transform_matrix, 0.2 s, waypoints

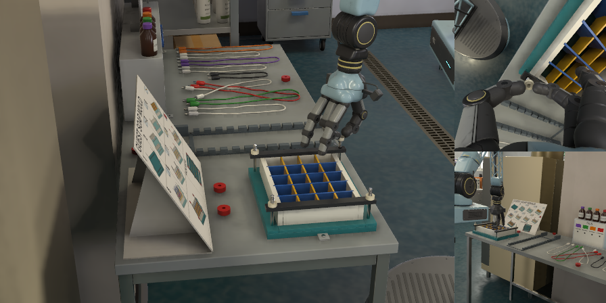R 438 222 987, 7 7 -100, 71 70 10, 12, tips 0 -21 158, 30 95 176, 0 14 160, -30 95 176. Base. Camera 571 1829 1736, 9 -89 -44, -100 -9 -2
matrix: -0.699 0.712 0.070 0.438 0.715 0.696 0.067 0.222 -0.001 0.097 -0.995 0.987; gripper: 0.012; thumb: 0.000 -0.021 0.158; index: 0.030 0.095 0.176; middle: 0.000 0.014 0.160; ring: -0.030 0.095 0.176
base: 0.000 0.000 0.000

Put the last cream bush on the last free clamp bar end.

matrix: -0.699 0.712 0.066 0.438 0.715 0.695 0.070 0.221 0.004 0.096 -0.995 0.987; gripper: 0.000; thumb: 0.000 -0.014 0.155; middle: 0.000 0.005 0.155; ring: -0.030 0.096 0.176
base: 0.001 0.000 0.000
